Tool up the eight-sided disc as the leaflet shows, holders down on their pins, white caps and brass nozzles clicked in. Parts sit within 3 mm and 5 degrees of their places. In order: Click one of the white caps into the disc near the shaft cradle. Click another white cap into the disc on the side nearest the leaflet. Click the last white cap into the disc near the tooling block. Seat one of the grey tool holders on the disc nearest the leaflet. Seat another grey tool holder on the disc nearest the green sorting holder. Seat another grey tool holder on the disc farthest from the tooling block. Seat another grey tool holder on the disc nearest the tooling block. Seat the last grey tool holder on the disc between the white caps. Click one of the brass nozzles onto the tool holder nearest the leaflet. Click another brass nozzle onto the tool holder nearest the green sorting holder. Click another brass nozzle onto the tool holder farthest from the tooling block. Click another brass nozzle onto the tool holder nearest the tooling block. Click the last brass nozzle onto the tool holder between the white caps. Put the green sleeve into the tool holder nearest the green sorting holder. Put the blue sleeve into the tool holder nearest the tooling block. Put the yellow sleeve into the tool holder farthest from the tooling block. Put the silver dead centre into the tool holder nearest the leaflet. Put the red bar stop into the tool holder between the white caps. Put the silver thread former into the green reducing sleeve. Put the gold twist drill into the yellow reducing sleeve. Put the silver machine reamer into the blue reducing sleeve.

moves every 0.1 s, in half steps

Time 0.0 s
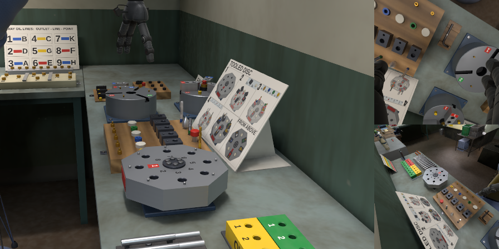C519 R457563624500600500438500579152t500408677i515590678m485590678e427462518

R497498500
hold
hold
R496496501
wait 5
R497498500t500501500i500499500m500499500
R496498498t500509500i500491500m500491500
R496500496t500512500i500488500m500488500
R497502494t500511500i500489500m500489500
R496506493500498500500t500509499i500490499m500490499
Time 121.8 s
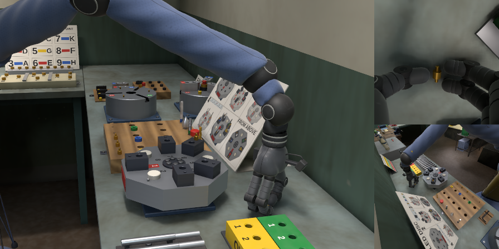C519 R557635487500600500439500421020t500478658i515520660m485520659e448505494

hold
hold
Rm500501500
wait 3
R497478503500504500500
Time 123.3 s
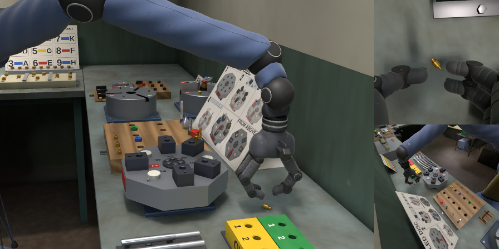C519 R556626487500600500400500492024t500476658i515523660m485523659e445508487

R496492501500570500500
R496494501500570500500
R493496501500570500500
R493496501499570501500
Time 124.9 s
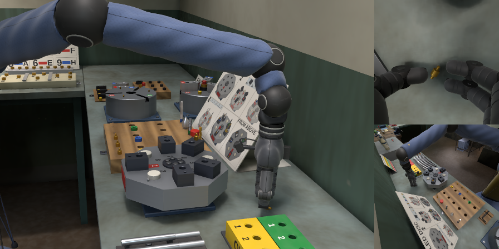C519 R554631488500600500522500598024t500476658i515523660m485523659e445519479

hold
hold
R497496500500500500500
R497496500
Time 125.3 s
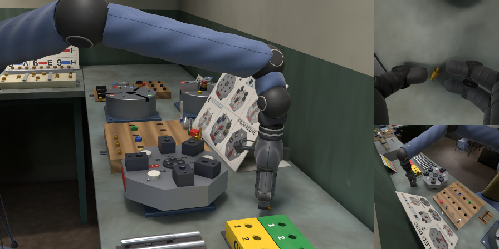C519 R554631488500600500522500598024t500476658i515523660m485523659e446520479

R497498500
R494504500
R493510501
R494512500
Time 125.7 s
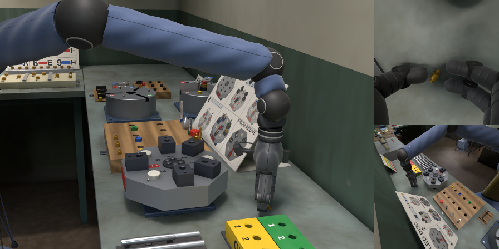C519 R554633488500600500522500598024t500476658i515523660m485523659e446521479

R496510501
R497504500
R497500500
hold
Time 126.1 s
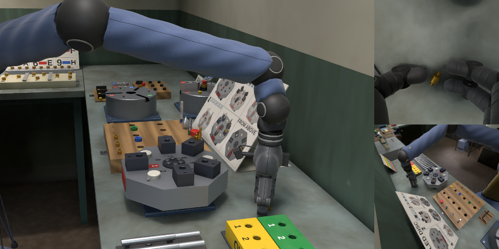C519 R554635488500600500522500598024t500476658i515523660m485523659e446522479

R496496501
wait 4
Rt500505500i500495500m500496500
hold
hold
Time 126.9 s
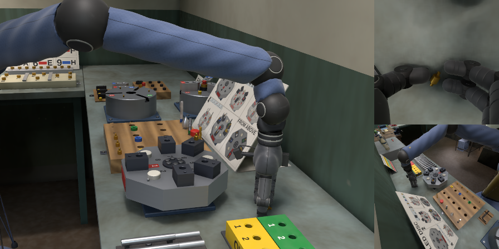C519 R554635488500600500521500598017t500480658i515519660m485520659e446522479

Rt500503500i500495500m500496500
Rt500503500i500495500m500496500
Rm500496500
Rt500503500i500495500m500496500
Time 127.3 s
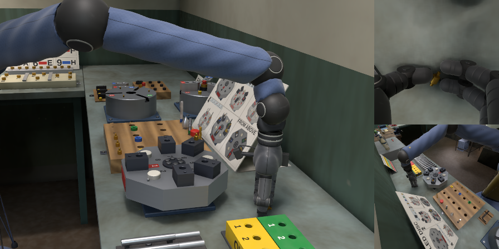C519 R554635488500600500521500598009t500483658i515514660m485515659e446522479

Rt500503500i500495500m500496500
Rt500504500i500495500m500496500
Rt500504500i500495500m500496500
Rt500499500i500501500m500500501
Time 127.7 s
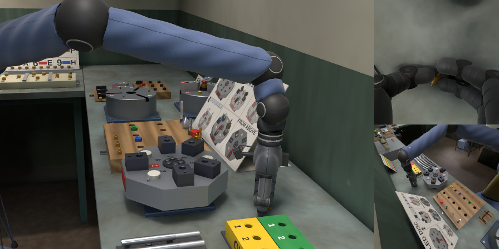C519 R554635488500600500521500598002t500486659i515508660m485513660e446522479

Rt500501499i500500499m500499499
Rt500502498i500499499m500497498
Rt500504497i500497498
R497494500
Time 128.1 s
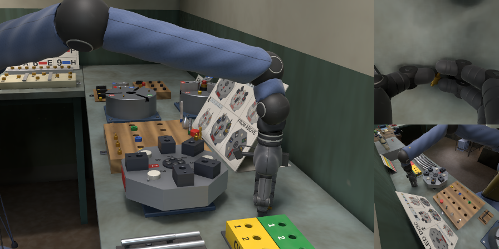C519 R554635488500600500521500598002t500486658i515508659m485513660e446522479

R497490500t500505498i500497499m500495498
R496484501t500504498
R496480501
R496472501t500504498m500494497
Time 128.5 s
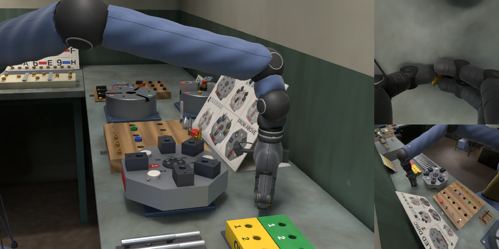C519 R554632488500600500521500598000t500487658i515505658m485513661e445521479

R497464500
R497466500e507484519
R496480501e507490516
R496490501e508500512
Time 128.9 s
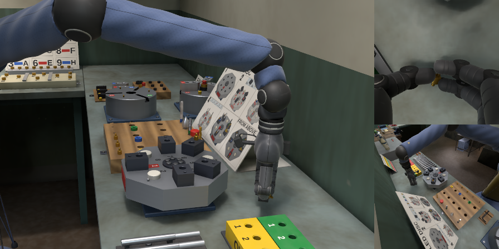C519 R554627488500600500522500598000t500487658i515505658m485513661e445517480

Re510506510
hold
R496490501
R496476501
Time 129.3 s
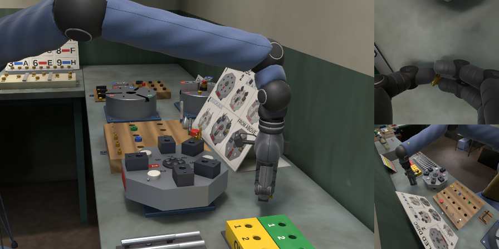C519 R554627488500600500522500598000t500487658i515505658m485513661e445516480

R493460504e502480517
R490444510e497460523
R481428518e491444525
R470414526e481436521
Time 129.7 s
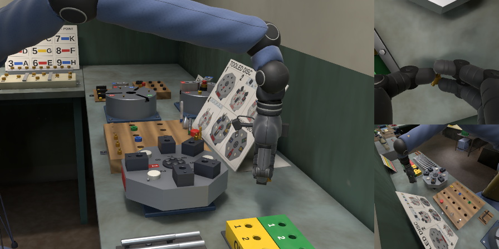C519 R551615491500600500522500598000t500487658i515505658m485513661e442507482

R458414537e473442509
R448420547e466436510
R441432551504502502500e466442505
R440440553510506505500e466454499
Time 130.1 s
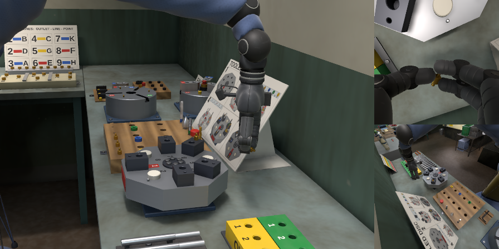C519 R540599500500600501523499597000t500487658i515505658m485513661e432492481

R439450552517512509500e471472489
R439458552525516512500e474492478
R439464552529518514500e471500469
R439468552529518514500e472512458
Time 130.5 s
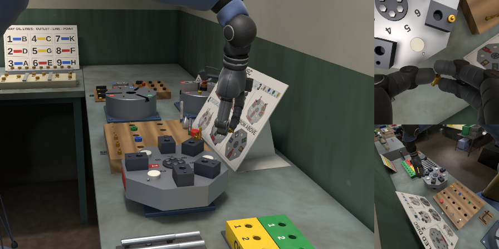C519 R529592510495599516533486593000t500487658i515505658m485513661e423487475

R439470555529518514500e471532443
R438476556531518512500e468538440
R438480553531518512500e461532444
R441482551528516512500e459528448
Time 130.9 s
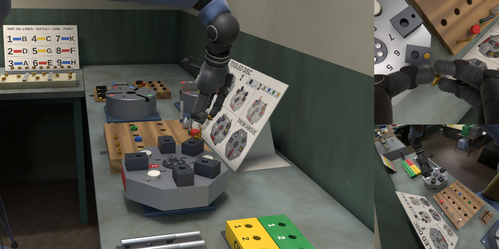C519 R515586523491591540548469582000t500487658i515505658m485513661e413492462

R445484549527516511500e462532448
R448488547525514509500e462538448
R451490544524514511500e463542449
R452492542522514509500e465546451
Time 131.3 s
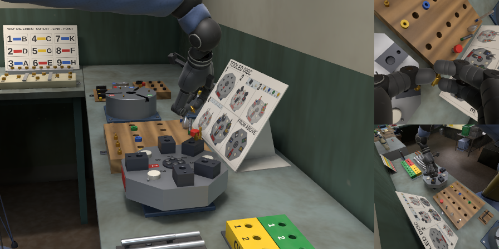C519 R504584533490583555559460570000t500487658i515505658m485513661e403499451

R452492542522512509500e463546452
R452494542522512509500e459544454
R452494542521514508500e459546456
R452494542521514508500e457544458
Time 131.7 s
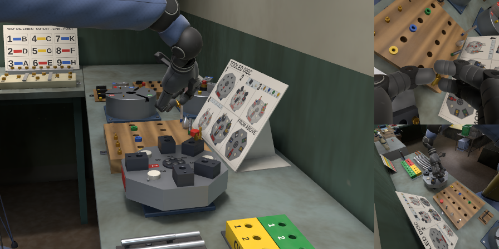C519 R494583542491573568568455558000t500487658i515505658m485513661e394507441

R449496542522514509500m500493496e454542460
R445500546525514509500e447538462
R439502552528516509500e444538464
R435504553529518511500e443530469
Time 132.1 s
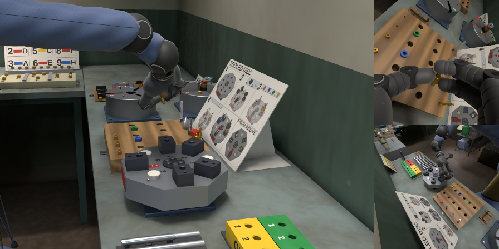C519 R482584552495559581577451541000t500487658i515505658m485513660e383514433

R433506555529518511500e444520473
R433508555529518511500e450532473
R433512557529518511500e457550472
R435514556529518511500
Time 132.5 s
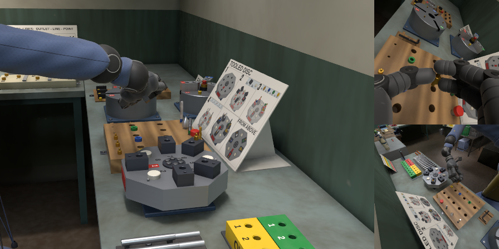C519 R469586564502541591585451520000t500487658i515505658m485513660e372521427

R435518556529520511500
R435522556531520512500
R435528556529518511500
R438534553529518511500
